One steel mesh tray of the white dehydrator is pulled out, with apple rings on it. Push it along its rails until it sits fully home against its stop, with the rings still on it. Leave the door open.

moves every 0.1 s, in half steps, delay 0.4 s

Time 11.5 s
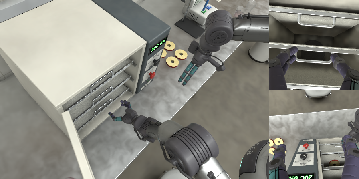C558 R554615334500600500431500427083t500450596i508549597m492549597e607565318 L501665323436545562430500428054t500533596i508468597m492466597e537600271

L514484487t500504499
hold
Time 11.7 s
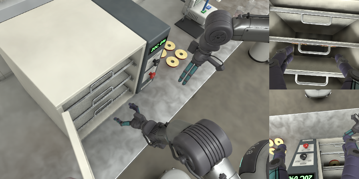C558 R554615334500600500431500427083t500450596i508549597m492549597e607565318 L507660317436545562430500428068t500540597i508461597m492461597e539591270

hold
hold
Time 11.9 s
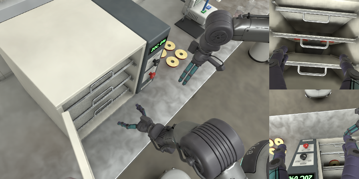C558 R554615334500600500431500427083t500450596i508549597m492549597e607565318 L511656314436545562430500428083t500548597i508453597m492452597e541585268

hold
hold
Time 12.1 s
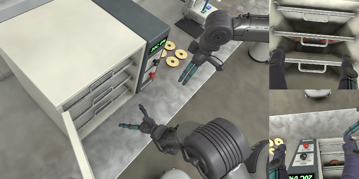C558 R554615334500600500431500427083t500450596i508549597m492549597e607565318 L512655313436545562430500428083t500550596i508451597m492450597e541583267

hold
hold
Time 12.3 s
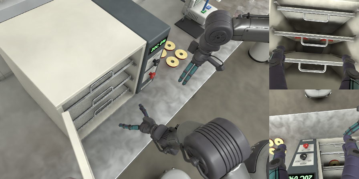C558 R554615334500600500431500427083t500450596i508549597m492549597e607565318 L512655313436545562430500428083t500550596i508451597m492450597e542583267

hold
hold
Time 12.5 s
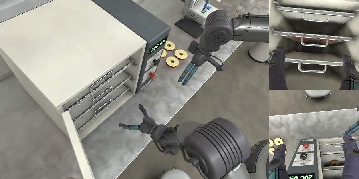C558 R554615334500600500431500427083t500450596i508549597m492549597e607565318 L512655313436545562430500428083t500550596i508451597m492450597e542583267

hold
hold
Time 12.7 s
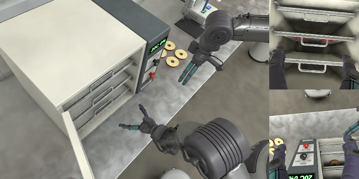C558 R554615334500600500431500427083t500450596i508549597m492549597e607565318 L512655313436545562430500428083t500550596i508451597m492450597e542583267

hold
hold
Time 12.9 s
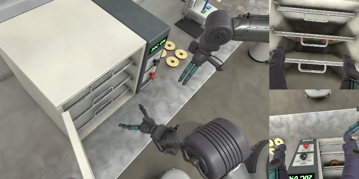C558 R554615334500600500431500427083t500450596i508549597m492549597e607565318 L512655313436545562430500428083t500550596i508451597m492450597e542583267

done
